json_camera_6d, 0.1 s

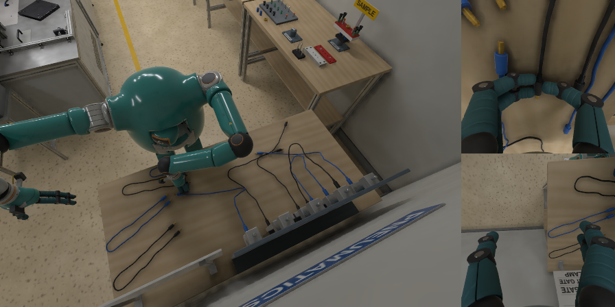R -617 184 703, -2 47 88, 92 -35 20, 126, tips 0 -75 146, 12 74 147, -12 74 147. L -222 149 1018, 11 43 89, -25 -86 45, 7, tips 0 13 128, 12 -11 130, -12 -12 130. Base. Camera 974, 2 -47 -88
{"right": {"position": [-0.617, 0.184, 0.703], "rotation": [-0.400, -0.813, 0.424, 0.916, -0.345, 0.203], "gripper": 0.126, "thumb": [0.000, -0.075, 0.146], "index": [0.012, 0.074, 0.147], "middle": [-0.012, 0.074, 0.147]}, "left": {"position": [-0.222, 0.149, 1.018], "rotation": [-0.961, 0.277, -0.015, -0.254, -0.857, 0.448], "gripper": 0.007, "thumb": [0.000, 0.013, 0.128], "index": [0.012, -0.011, 0.130], "middle": [-0.012, -0.012, 0.130]}, "base": [0.000, 0.000, 0.000]}

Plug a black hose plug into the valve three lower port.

{"right": {"position": [-0.617, 0.184, 0.703], "rotation": [-0.400, -0.813, 0.424, 0.916, -0.345, 0.203], "gripper": 0.126, "thumb": [0.000, -0.075, 0.146], "index": [0.012, 0.074, 0.147], "middle": [-0.012, 0.074, 0.147]}, "left": {"position": [-0.222, 0.148, 1.016], "rotation": [-0.961, 0.277, -0.015, -0.254, -0.857, 0.448], "gripper": 0.000, "thumb": [0.000, 0.000, 0.121], "index": [0.012, 0.000, 0.125], "middle": [-0.012, -0.001, 0.125]}, "base": [0.000, 0.000, 0.000]}
